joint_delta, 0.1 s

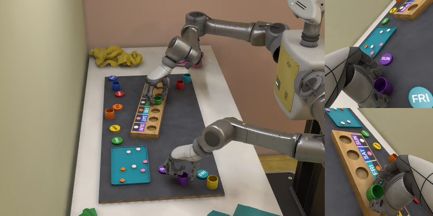R joints 78 50 -70 119 56 -72 66, 638 -48 60, 0 0 -100, 91 40 0, 29, tips 15 27 134, 26 73 136, 7 73 135, -11 44 65. L joints 43 94 -44 120 83 -47 19, 588 417 44, 0 0 -100, -91 42 0, 44, tips 14 -21 134, 25 -81 136, 7 -81 135, -11 -43 72. Torso joints 553. Base. Camera 748 1506 1015, -7 -84 -54, -100 8 0

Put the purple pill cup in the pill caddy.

R499500500500499500500485t501503499i499497499m500497499r500500500 L499500499500498501501497t500498500i500502500m500502500r499500499 B500500500
